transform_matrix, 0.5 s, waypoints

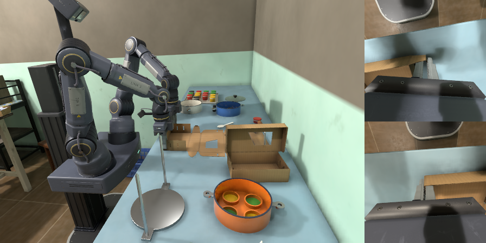R 369 -105 27, 0 0 -100, 2 100 0, 2. L 375 107 30, 0 0 -100, 29 96 1, 9. Base. Camera 575 -884 457, -14 92 -38, 99 13 -6
right matrix: -1.000 0.015 0.003 0.369 0.015 1.000 0.004 -0.105 -0.003 0.004 -1.000 0.027; gripper: 0.002
left matrix: -0.958 0.286 0.004 0.375 0.286 0.958 0.004 0.107 -0.002 0.005 -1.000 0.030; gripper: 0.009
base: 0.000 0.000 0.000

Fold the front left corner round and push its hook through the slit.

right matrix: -1.000 0.016 0.000 0.369 0.016 1.000 0.003 -0.106 0.000 0.003 -1.000 0.025; gripper: 0.000
left matrix: -0.988 0.155 0.005 0.385 0.155 0.988 -0.002 0.107 -0.005 -0.001 -1.000 0.030
